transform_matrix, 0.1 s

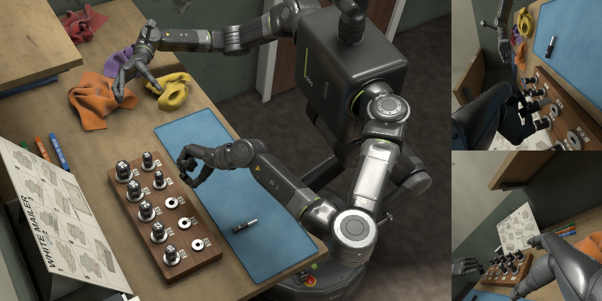R 521 -256 146, -5 97 -23, 99 9 14, 96, tips 15 -12 123, 21 106 124, 4 106 125, -13 107 122, -28 104 102. L 507 79 130, 71 6 -70, -8 100 0, 7, tips 18 -31 106, 19 -62 108, 6 -44 63, -10 -42 56, -22 -42 51. Base. Camera 752 881 1227, -27 -59 -76, -92 38 3
right matrix: -0.156 0.986 -0.053 0.521 0.215 0.087 0.973 -0.256 0.964 0.141 -0.226 0.146; gripper: 0.096; thumb: 0.015 -0.012 0.123; index: 0.021 0.106 0.124; middle: 0.004 0.106 0.125; ring: -0.013 0.107 0.122; little: -0.028 0.104 0.102
left matrix: -0.702 -0.082 0.707 0.507 -0.056 0.997 0.060 0.079 -0.710 0.003 -0.705 0.130; gripper: 0.007; thumb: 0.018 -0.031 0.106; index: 0.019 -0.062 0.108; middle: 0.006 -0.044 0.063; ring: -0.010 -0.042 0.056; little: -0.022 -0.042 0.051
base: 0.000 0.000 0.000

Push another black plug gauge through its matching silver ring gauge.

right matrix: -0.156 0.986 -0.053 0.521 0.215 0.087 0.973 -0.256 0.964 0.141 -0.225 0.146
left matrix: -0.534 -0.065 0.843 0.520 -0.026 0.998 0.061 0.078 -0.845 0.011 -0.535 0.130; gripper: 0.000; thumb: 0.018 -0.037 0.103; index: 0.020 -0.053 0.104; little: -0.021 -0.041 0.052
